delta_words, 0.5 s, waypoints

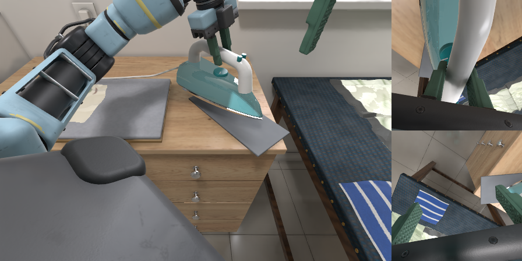R 168 82 170, 0 100 0, -71 0 71, 110. L 70 224 478, 30 95 -1, 70 -22 68, 29. Camera 404, 0 72 69, 100 0 0

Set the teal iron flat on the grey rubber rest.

R near 1 L right 44 down 21 near 10 cw 7 close 29
